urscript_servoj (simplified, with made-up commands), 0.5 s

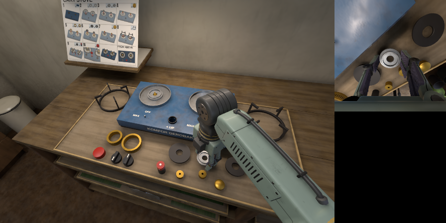R joints 57 89 -85 120 92 -95 -99, 643 20 36, 0 0 -100, -31 -95 0, 52. Torso joints 617. Base. Camera 390 -68 554, 49 46 -74, 62 -78 -8
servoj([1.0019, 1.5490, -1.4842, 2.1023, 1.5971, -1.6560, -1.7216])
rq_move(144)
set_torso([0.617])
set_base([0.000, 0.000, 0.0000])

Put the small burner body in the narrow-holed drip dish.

servoj([0.8773, 1.6616, -1.3597, 1.9246, 1.7330, -1.7367, -1.7517])
rq_move(165)
set_torso([0.618])
